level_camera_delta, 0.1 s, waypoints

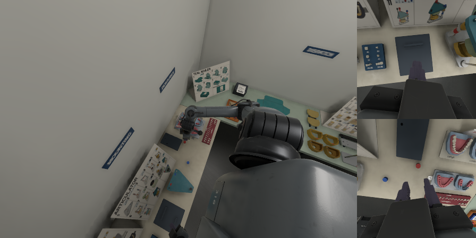R 55 846 310, -1 100 0, 8 0 100, 36. L -34 874 -212, -32 91 27, 65 0 76, 0. Base. Camera 1019, 0 88 48, 100 0 0

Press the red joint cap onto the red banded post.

R501601505499497507500 L500499499500500500501 B500500500
